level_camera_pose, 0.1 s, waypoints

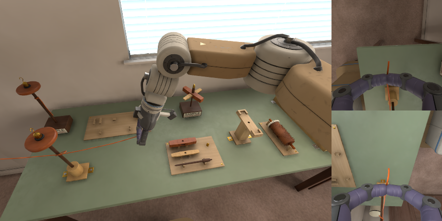R -92 434 289, -35 93 -6, 16 0 -99, 0, tips 0 -6 130, 0 5 131. L -595 435 205, 0 100 -1, -16 1 99, 0, tips 0 6 130, 0 -5 131. Base. Head -12 46. Camera 655, 0 72 69, 100 0 0
R477609322465593494516500401000t500500500i500500500 L351609301500600499484501599000t500500500i500500500 B500500500 E500500

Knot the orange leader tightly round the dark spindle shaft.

R478606324466594494516499401000t500513490i500480486 L350606303500600499484501599000t500487490i500521484
